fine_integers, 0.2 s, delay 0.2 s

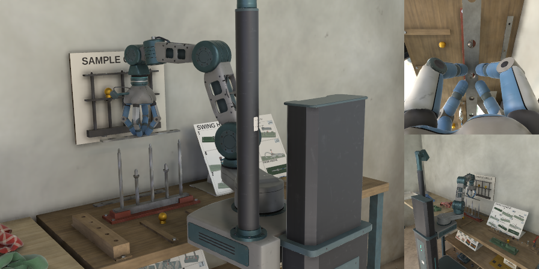R 573 49 295, 1 0 -100, 64 -77 1, 27, tips 0 -23 156, 23 0 156, 0 23 156, -23 0 156. Base. Camera -859 964 600, 76 -63 -19, -64 -77 -2
57281,4892,29490,29495,10685,144,2666,0,-2255,15583,2310,0,15571,0,2311,15555,-2262,0,15576,0,0,0

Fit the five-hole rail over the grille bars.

52478,7121,28878,29517,10707,50,1213,0,-154,14386,-891,0,13573,0,-792,13560,940,0,13579,-3,1,-2
